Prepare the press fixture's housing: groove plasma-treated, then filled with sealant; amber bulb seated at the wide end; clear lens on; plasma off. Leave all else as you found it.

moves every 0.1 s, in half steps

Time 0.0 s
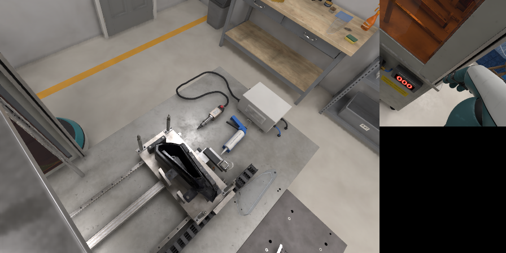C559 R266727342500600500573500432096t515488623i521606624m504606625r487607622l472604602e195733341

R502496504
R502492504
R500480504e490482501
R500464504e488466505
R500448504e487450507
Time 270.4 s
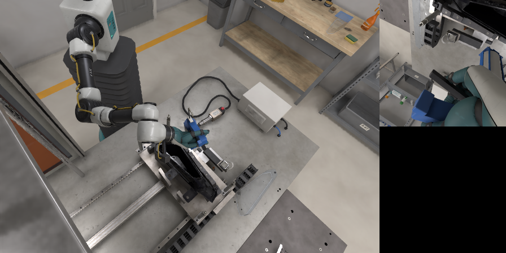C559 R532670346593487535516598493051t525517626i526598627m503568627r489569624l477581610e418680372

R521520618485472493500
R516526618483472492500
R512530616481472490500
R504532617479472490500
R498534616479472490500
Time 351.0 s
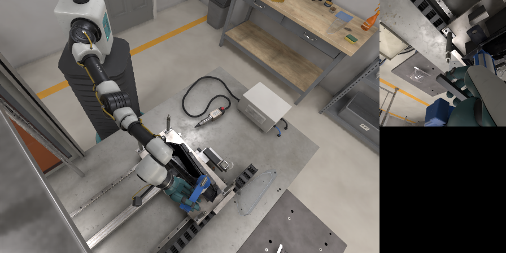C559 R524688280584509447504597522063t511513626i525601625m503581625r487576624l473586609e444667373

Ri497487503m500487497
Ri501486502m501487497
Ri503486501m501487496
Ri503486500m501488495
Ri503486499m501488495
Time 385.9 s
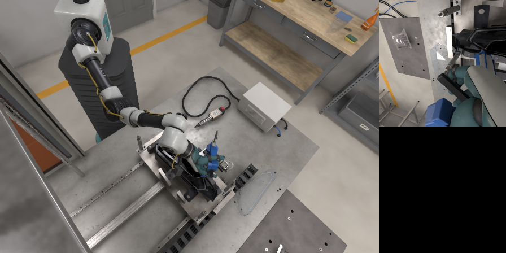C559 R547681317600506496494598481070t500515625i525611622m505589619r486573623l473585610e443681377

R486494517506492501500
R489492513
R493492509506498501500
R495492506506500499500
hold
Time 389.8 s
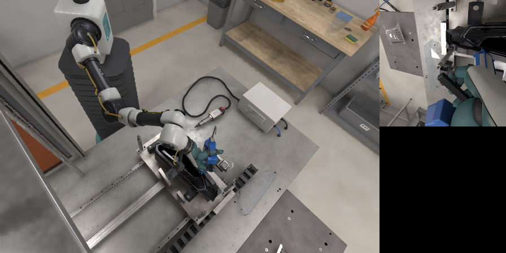C559 R546682323600508502492598481068t499515624i525607623m505589619r487573623l474585609e441683376

Ri496487503m499494503
R495492506i497487503m498494503
Ri500486502m499489498
Ri502486501m500488497
Ri502486501m501488497
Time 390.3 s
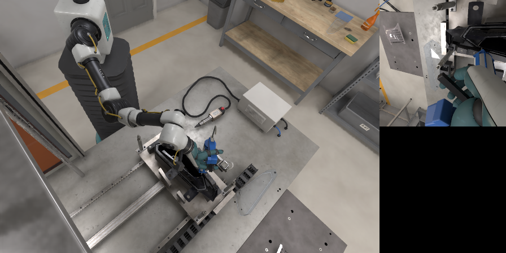C559 R546682323600508502492598481053t499515624i524589626m503577618r487573623l474585609e441683376

Ri501486500m501490498
Ri500486499m500491498
Ri499486498m500491498
Ri499487498m500491498
Ri499487498m500491498r500489498
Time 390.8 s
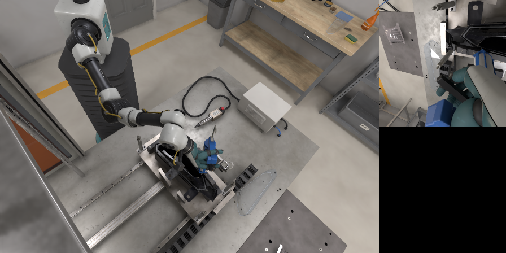C559 R546682323600508502492598481040t498514624i524574625m504565617r487571623l474584610e441683376

hold
hold
hold
Ri501508500m500506499
Ri501513501
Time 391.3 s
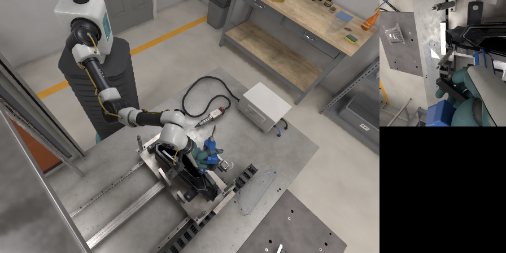C559 R546682323600508502492598481038t497514624i524570625m504562617r487569622l474583610e441683376

Ri501514501m501506498
Ri499514500m502507499r500488498
Rt500514499i498514499m503511503
Ri499514498m502512503r501487497
Ri501514497m499512502
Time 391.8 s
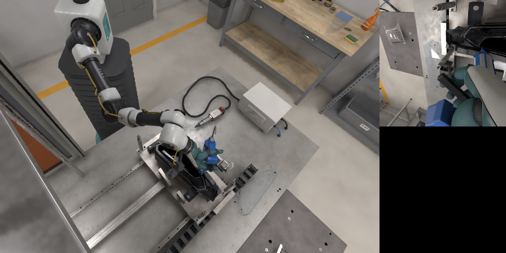C559 R546682323600508502492598481058t498515624i524596625m506579618r486572623l474584610e441683376

Ri502510498m498511501
Ri501507499m498506501
hold
hold
hold
R497492512502500502500
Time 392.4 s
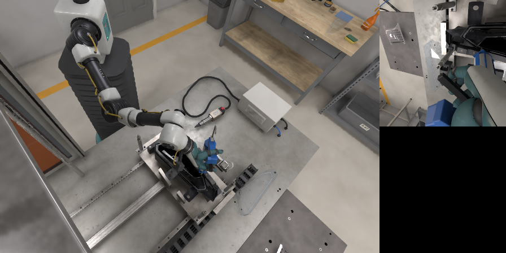C559 R546682323600508502492598481068t498515624i525608623m504588619r486572623l474584610e441683376

R498492520502498504500
R502492526501498506500
R500494524503498506500
R500494518
hold
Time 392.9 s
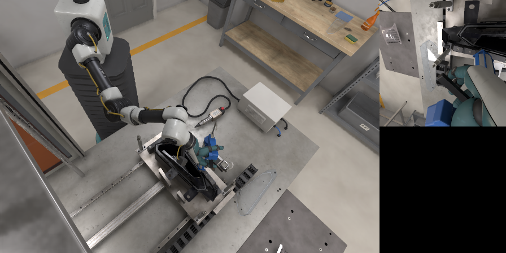C559 R547682327599512503488597479068t498515624i525608623m504588619r486572623l474584610e443683378

hold
hold
Ri496487503m500494503
Ri497487503m499494503
Ri499486502m499488497
Ri502486501m500488497
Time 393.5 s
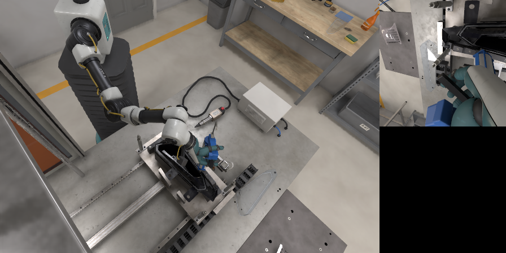C559 R547682327599512503488597480058t498515624i522594626m503581621r486572623l474584610e443683378

Ri503486501m501488496
Ri501486500m501489496
Ri500486499m500489495
Ri500486498m500489494
Ri500487498m500490494
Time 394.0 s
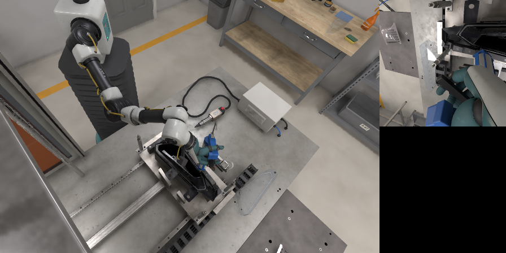C559 R547682327599513503488597480041t497514624i525575625m504565614r487570622l474583610e443683378

Rt501515499i499487497m501490494r500490498
Ri498487497m501490494r500491498
hold
hold
R494492503502500500500
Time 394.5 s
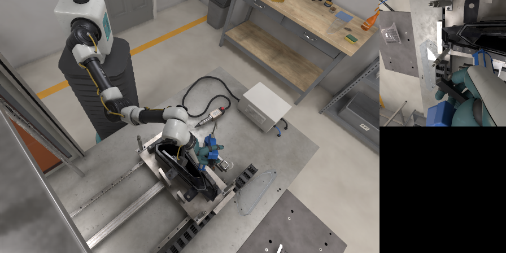C559 R547682327599512503489597480035t497513623i524566623m505560611r487568622l474582610e443683378

Ri500508500m500507500
Ri501513502m501506499
Ri501513501m501506498
Rt501514499i499514500m502511504r500490498
Rt500513499i496514499m500511504
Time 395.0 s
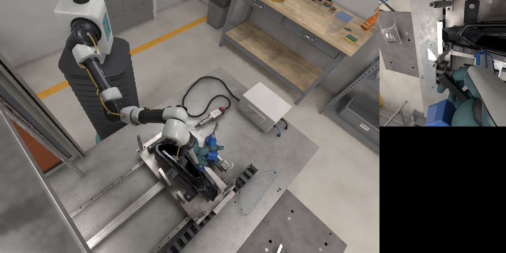C559 R547682327599512503489597480046t498515623i525583625m506570612r486571622l474583610e443683377

Ri496514499m499511504r501488497
Rt499512499i500514498m498512503
Ri503512498
Rm500506502l504492501
hold
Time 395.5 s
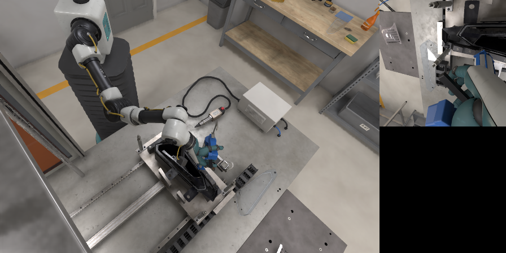C559 R547682327599512503489597480065t498515623i524604622m505586617r486571622l474584610e443683378

hold
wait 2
R495494512502496504500
R496496518
R496496518502496504500
hold
